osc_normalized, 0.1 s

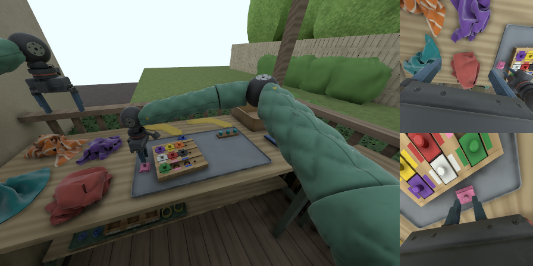R 658 173 879, 0 0 -100, -100 9 0, 27. L 739 451 1107, 0 0 -100, 0 -100 0, 110. Camera 146 -11 1315, 84 -14 -53, -16 -99 0

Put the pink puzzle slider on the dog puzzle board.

[0.008, 0.019, -0.036, -0.006, -0.004, 0.057, 0.50, 0.000, 0.000, 0.000, 0.000, 0.000, 0.000, -1.00]
